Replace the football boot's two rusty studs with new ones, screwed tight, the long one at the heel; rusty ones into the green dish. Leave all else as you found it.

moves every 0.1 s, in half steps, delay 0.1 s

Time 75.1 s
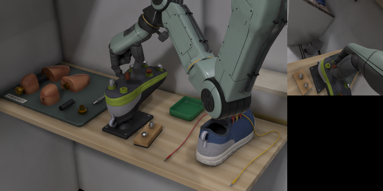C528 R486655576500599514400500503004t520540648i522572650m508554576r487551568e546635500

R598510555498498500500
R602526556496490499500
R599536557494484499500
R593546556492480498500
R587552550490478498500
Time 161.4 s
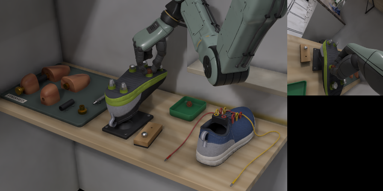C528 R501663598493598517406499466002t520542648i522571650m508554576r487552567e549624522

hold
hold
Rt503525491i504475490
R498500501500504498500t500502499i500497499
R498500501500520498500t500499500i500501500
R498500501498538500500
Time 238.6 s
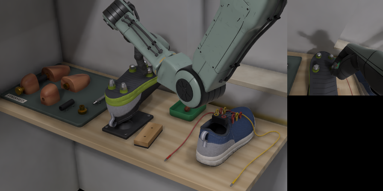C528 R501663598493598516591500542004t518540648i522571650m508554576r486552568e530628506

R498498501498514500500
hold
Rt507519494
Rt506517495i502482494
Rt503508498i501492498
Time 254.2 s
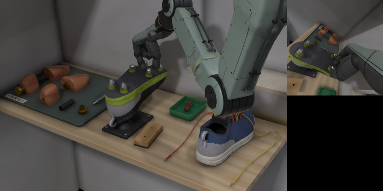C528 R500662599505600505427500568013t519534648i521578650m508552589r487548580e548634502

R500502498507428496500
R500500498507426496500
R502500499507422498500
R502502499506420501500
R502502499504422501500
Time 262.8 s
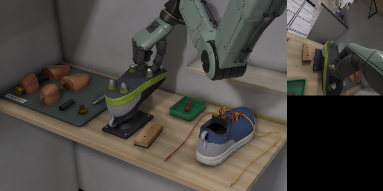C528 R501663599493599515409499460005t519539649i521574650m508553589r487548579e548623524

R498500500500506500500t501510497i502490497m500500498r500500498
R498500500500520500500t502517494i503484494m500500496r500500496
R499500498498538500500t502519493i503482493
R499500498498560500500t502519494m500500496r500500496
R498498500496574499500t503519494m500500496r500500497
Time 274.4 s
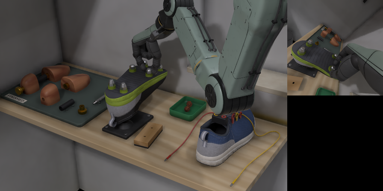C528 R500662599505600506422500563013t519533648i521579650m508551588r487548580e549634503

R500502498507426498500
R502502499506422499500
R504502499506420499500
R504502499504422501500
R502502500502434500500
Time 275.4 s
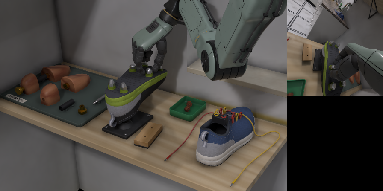C528 R500663599492599515409499459013t519533648i521579650m508552589r487548580e548623524

Rt501503500i500499500
R500500500500502500500t500505500i500497500
hold
R500500500500502500500t500504500i500497500
Rt500504500i500497500
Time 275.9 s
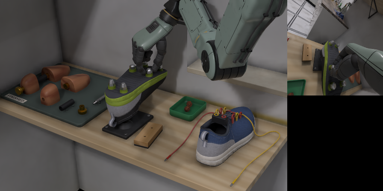C528 R500663598493599515409499459008t519537649i521577650m508552589r487548580e548623524

R500500500500506500500t500501500i500497500
R498500500500520500500t500499500i500497501
R498500500500538500500i500496501
R498500500498560500500t501507498i501495498r500500499
R498500500496574499500t502515496i502489495m500500497r500500496
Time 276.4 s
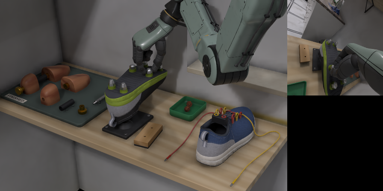C528 R500663599495599516403499475006t519538649i521574651m508552589r487548580e549625520

R498500500494578499500t502521494i503484493m500500496
R498498501494578501500t503519494r500500496
R498498501493576502500m500500496r500500497
R498498501493574504500m500500496r500500497
R500498502492572506500m500500496r500500497
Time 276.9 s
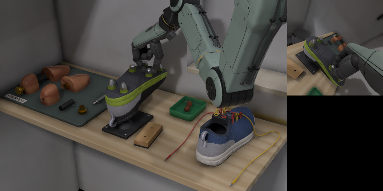C528 R501663599505599509411501545003t519541648i521572649m508552585r487548575e549633506

R500498502494570507500m500500496r500501497
R500498502494568509500
R500498502496568509500m500500496r500501497
R500498500496568509500
R500498500498568510500
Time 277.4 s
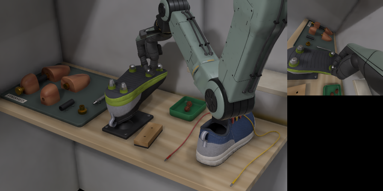C528 R501663599500600499457500590003t519540648i522572649m508552579r487549570e548636499

R500498500500568510500m500502498r500501498
R500496500500568510500
R500498500500568508500
R498498500502570507500
R498496500504572507500
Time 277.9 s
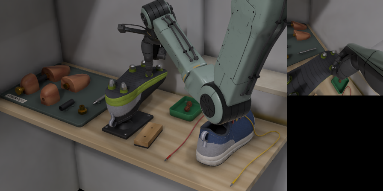C528 R501663598490599501520501598004t518541648i521572649m509554576r487551567e544636496

R498498500505574505500
R498498500503576503500
R498496500501578502500
R496496501502578500500
R498496501500566498500
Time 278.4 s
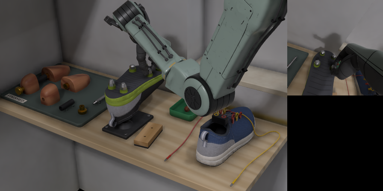C528 R501663598489599513579501561004t518541648i521572649m509554575r487551567e534632502

R498496501498550500500t505518494i502485495r500501500
R500496502498528500500
hold
hold
Rt505514496i502488496
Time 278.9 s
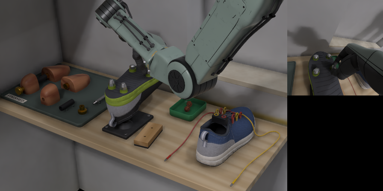C528 R501663598495599516596500527004t518541648i521573649m509554575r487551567e526626510

R501496502500496500500t501505499i500496499
R501496502500480500500t499500500i500501500
R501496502500460500500t500499500
R503496503500440500500i500501500
R504498501498426500500t501500500i500501500
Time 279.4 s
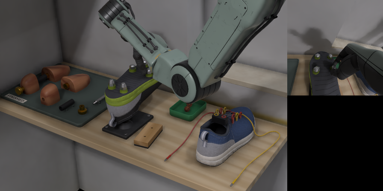C528 R500663598493599515591500541006t517539649i521574650m509554575r487552567e529628507

R504498501497422497500t500498499i500503500
R501500502497422495500t499498499
R501500502497424495500t499498499
R500500502498428493500i499500500
R500500502498430493500t500498500m500499503r500499503
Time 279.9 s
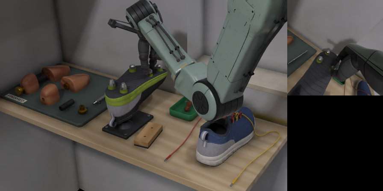C528 R501662599489599505542501591011t518536648i521577650m509554575r487552567e541635497

R498500501498430491500t501499500i500501500m500499507r500498507
R498502501500430490500t501499501i500501500m500499509r500497508
R498502501502432490500i500501500m499500506r500498508
R498500500502434490500t501499501
R498500500504432491500i500501500m500500503r500500503
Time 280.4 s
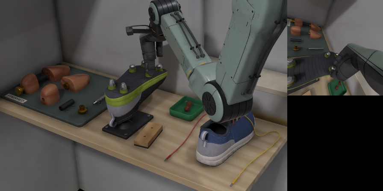C528 R501663599497600499477500597012t518534648i521578650m508553584r487548576e546636497

R499500498504432491500r500500502
R499500498506432493500m500500503
R499500498508430494500m500500503
R500500498508428494500
R500502498507428496500
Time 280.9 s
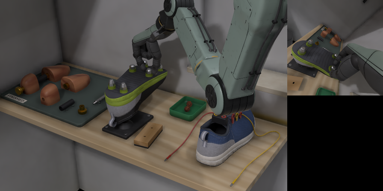C528 R500662599505600506422500563014t519533649i521579650m508553588r487548580e549634503

R502502499507426498500
R502502499507422498500
R502500499506420499500
R502502499504422501500
R502502500502434500500
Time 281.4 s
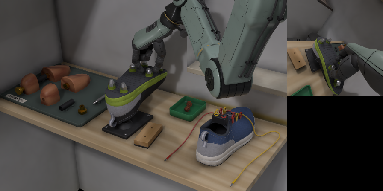C528 R500663598499599516400500496014t519533649i521579650m508553589r487548580e549629515

R502500500500450500500
R502500500498474500500
R500500500498492500500
hold
hold
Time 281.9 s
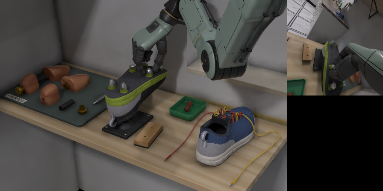C528 R500663599492599515409499459014t519533649i521579650m508553589r487548580e548622525

Rt500503500
R500500500500502500500t500506500i500497501
Rt500506500
R500500498500502500500t500505500i500495500
Rt500505500i500493500
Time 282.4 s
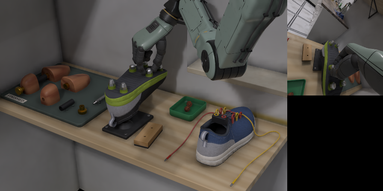C528 R500663599493599515409499459007t519538649i521577651m508553589r487548580e548623524

R500500500500506500500t500500499i500493500
R500500500500520500500t500502499i500498499
R498500500498538500500t501509497i501492497m500500499r500500499
R498500500498558500500t502517496i502486495m500500496r500500496
R498500501496574499500t503522493i503481493
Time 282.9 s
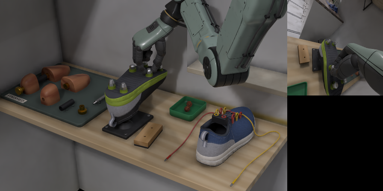C528 R500663599496599515402500480004t519540649i521573650m508553589r487548579e549625520

R498500501494580499500m500500496r500500496
R498500501494578501500m500500496r500500497
R498500501493574502500m500500496r500500497
R500498502493572504500m500500496r500500497
R500498502492572506500m500500496r500501497
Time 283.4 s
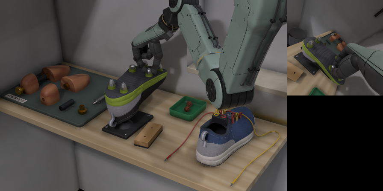C528 R501663599505600508414500550003t518541649i521572650m508553582r487548573e549633506

R500500502492570506500
R500498502494570507500m500500497r500501497
R501498502496568509500
R502500500496568509500t504520494m500501497r500501498
R502498500496568509500
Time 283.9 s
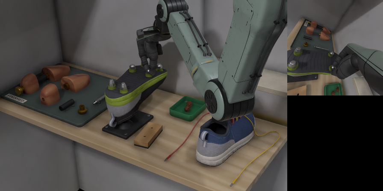C528 R501663599499600499463500593003t518541649i521572650m509553577r487550569e548636498

R502498500498566510500r500502499
R500500500500564510500
R500498500502554509500
R500498500501540504500
R500498500500522502500
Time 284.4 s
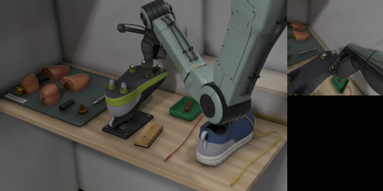C528 R501663598489599502519500598004t518541649i521572650m509554575r487552568e545636496

R498498501500506500500
hold
hold
Rt502510497i501491497
R500498502500496500500t499500500i500499500
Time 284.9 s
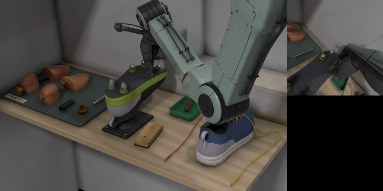C528 R501663598489599502525500597004t518541649i521572650m509554575r487552568e543636496

R500498502499484498500t500499500i500501500
R500498502499468496500
R498498501499452494500t501500500i500501500
R498498500500438492500i500501500
R498498500500432490500t500496500i499505500m500500501r500500501
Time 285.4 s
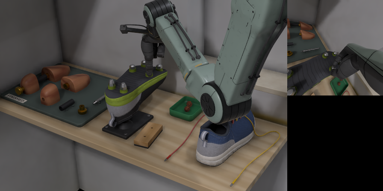C528 R501663599494600499496500600007t518538649i521574650m509554575r487552568e545636496

R500500500502432490500t500494499i499506500m500500502r500498505
R498502500504432491500t501494499i499505500m500498509r500499506
R499502498506432491500t501498500i500502500m500499506r500499506
R499500498506430491500i500499500m499499509r500499506
R499500498506430491500t500502500m499500506r500498505
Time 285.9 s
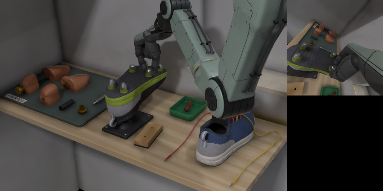C528 R501663599503600503436500577015t519532649i520580650m509552583r487550575e548635500

R500500498508428494500m499500506r500499504
R500502498509428496500
R502500499509426498500r500500501
R503500497506422499500
R502502499504420499500
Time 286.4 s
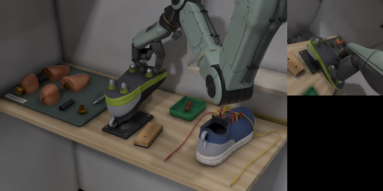C528 R501663598502599514402500518013t519534649i520579650m508552589r487549579e549632509

R502502500504422501500
R502502500502434500500
R502502500500452500500
R502500500498474500500
hold
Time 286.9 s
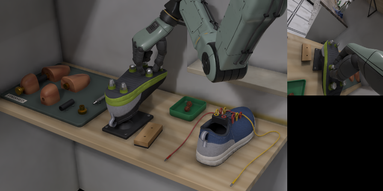C528 R501663599493598516408500460013t519534649i520579650m508552589r487549579e548623523

hold
hold
Rt500501500i500497500
R498502500500502500500t500505500i500494500
hold
R500500498500502500500t500505500i501494500
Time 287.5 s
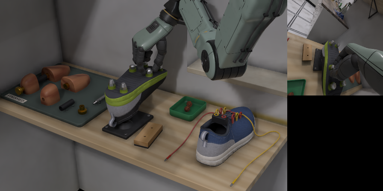C528 R500663599493599515409499459009t519536649i521575651m508552589r487549579e548622525

Rt500504500i501494500
R500500500500502500500t500501499i500497499
R500500500t502517494i503482493m500500498r500500498
R500500500500506500500t504533486i506466484m501500496r500500496
R500498500500522500500t506544478i509457475
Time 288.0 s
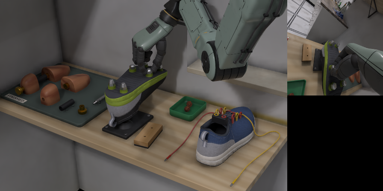C528 R500663598493599515408499461003t519540648i521571650m508552588r487549578e548623524

R500498500500540500500m500500496r500500496
R498498500499560498500i508457476m500500496r500500497
R498498500497574497500t508543478i508458476m500500496r500500497
R498498501494576501500m500500496r500501497
R500498502494572501500
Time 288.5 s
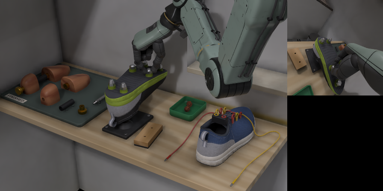C528 R500663598502599514401500511002t517541648i522570650m508553582r487549573e549629514

R500498502496562501500m500500496r500501497
R500498502495554503500
R500498502495550503500t510543478m500501497r500501497
R500498502495548503500
R501498502495546505500
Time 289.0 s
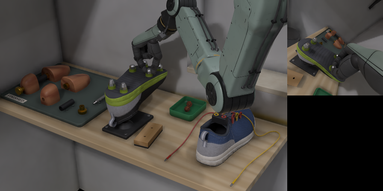C528 R500663599505600506421500562002t517541648i522570650m508553577r487550568e549634504

R502498500495546505500m500501499r500501499
R502498500495548505500
R502498500497548505500
R502496500497548505500
R504496501496546507500t514543478
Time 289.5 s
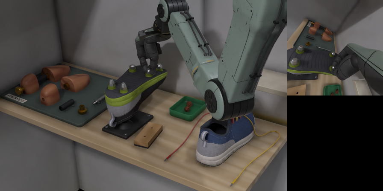C528 R500663599500600500456500590002t514541647i522570650m508554576r487551567e548635499

R504498501499538506500
R504496501499530504500
Rt518543478
R502496500498506500500
hold
